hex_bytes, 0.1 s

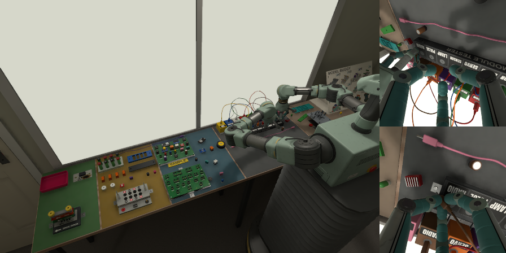R 628 1051 1235, 14 99 2, -97 14 -17, 7, tips 0 -10 144, 11 5 145, -11 5 145. L 507 987 1129, 33 81 49, -45 59 -67, 26, tips 0 21 147, 18 -10 146, -18 -10 147. Base. Camera 1099, -1 67 74, 100 2 0

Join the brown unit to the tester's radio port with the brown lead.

8008037DC800800800FFF800800800800800800800800800800800800800800800D0B800800800800800800800800800800800800
